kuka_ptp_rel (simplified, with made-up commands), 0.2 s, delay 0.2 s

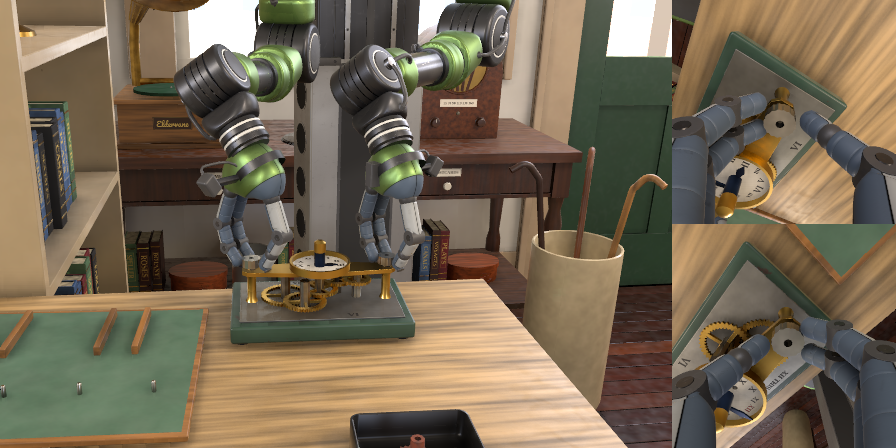R joints 33 -11 106 36 -79 112, 399 -352 94, -1 -1 -100, -83 -55 1, 24, tips 0 -20 145, 12 21 147, -12 21 147. L joints -54 20 69 -37 -75 -107, 444 -175 94, -2 0 -100, 97 23 -2, 25, tips 0 21 145, 12 -22 147, -12 -21 147. Torso joints 817. Base. Camera 1265 -559 441, -89 33 -32, 34 94 2

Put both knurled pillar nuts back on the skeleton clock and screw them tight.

R: PTP_REL {A1 -0.46, A2 1.25, A3 -1.19, A4 -0.87, A5 -4.69, A6 -5.97}
R: GRIP(15.3)
R: SET_thumb({thumb_x 0.0, thumb_y 1.8, thumb_z 0.5})
R: SET_index({index_x 0.0, index_y 0.0, index_z -0.3})
L: PTP_REL {A1 0.26, A2 1.83, A3 -2.98, A4 1.47, A5 -3.74, A6 6.50}
L: GRIP(3.3)
L: SET_thumb({thumb_x 0.0, thumb_y -1.3, thumb_z 0.0})
L: SET_index({index_x 0.0, index_y -1.5, index_z 0.6})
L: SET_middle({middle_x 0.0, middle_y -1.6, middle_z -0.1})
SET_base({forward -0.1, left -0.1, turn_left -0.04})
